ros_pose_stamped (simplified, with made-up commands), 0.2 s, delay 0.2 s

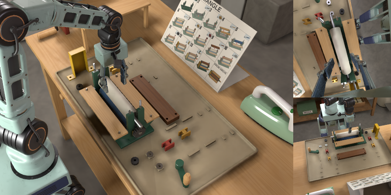R 389 97 197, 0 0 -100, -100 0 0, 64. Base. Camera -9 -695 1112, 37 55 -75, 83 -56 0
pose: {position: {x: 0.3889, y: 0.0965, z: 0.1972}, orientation: {x: -0.706, y: 0.709, z: 0.001, w: 0.003}}
gripper: {position: 0.0642}
base: {forward: 0.0000, left: 0.0000, turn_left: 0.000}

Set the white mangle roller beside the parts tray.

pose: {position: {x: 0.3889, y: 0.0961, z: 0.1916}, orientation: {x: -0.705, y: 0.709, z: 0.000, w: 0.002}}
base: {forward: -0.0001, left: 0.0001, turn_left: 0.000}
